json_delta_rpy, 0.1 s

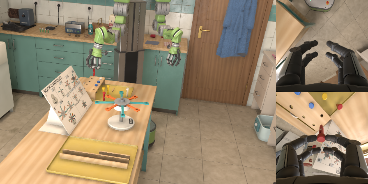R 488 -600 1095, 2 -28 -96, 99 16 -2, 17, tips 19 -18 131, 18 15 131, -18 11 130, -18 -11 130. L 491 86 1052, -1 0 -100, -10 100 0, 22, tips 18 19 147, 18 -19 147, -18 -19 146, -18 19 146. Base. Camera 2251 -1226 1809, -79 45 -43, 47 88 7

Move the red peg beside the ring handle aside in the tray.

{"right": {"position": {"x": 0.0, "y": 0.1, "z": -11.9}, "grip": 0.02}}
